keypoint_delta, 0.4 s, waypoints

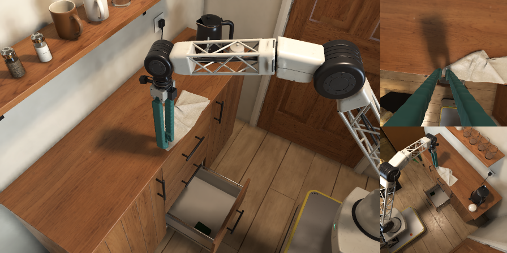R -73 1011 786, 0 100 0, 51 0 86, 17. Camera 1822, 2 76 65, 100 -3 0

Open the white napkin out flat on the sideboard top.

R513424638471498511470499512
